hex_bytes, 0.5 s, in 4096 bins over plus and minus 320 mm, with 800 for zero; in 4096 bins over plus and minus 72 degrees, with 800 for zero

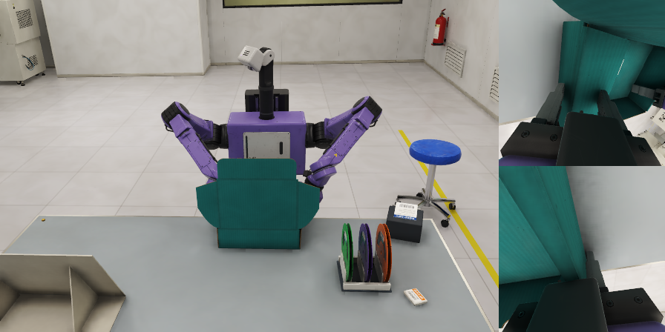R -123 922 1483, 2 95 30, -100 0 7, 17. L 139 863 1417, -44 89 6, -89 -45 6, 57. Base. Camera 1744, -1 42 91, 100 3 0

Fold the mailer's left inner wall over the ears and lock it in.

8008027FF800800800D0D73C7958D99FE6917B39C7800800800
